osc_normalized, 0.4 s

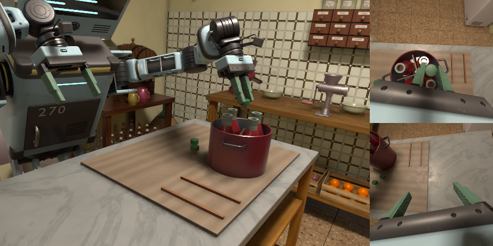R 471 -109 241, 54 20 -82, 34 -94 0, 105. L 701 268 236, 50 -3 -87, -6 -100 0, 28. Base. Camera 1127 -397 393, -67 68 -30, 70 72 6

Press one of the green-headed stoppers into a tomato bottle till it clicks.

[0.000, 0.000, 0.000, 0.000, 0.000, 0.000, -0.91, 0.131, 0.114, -0.135, 0.002, -0.007, 0.000, 1.00, 0.000, 0.000, 0.000]
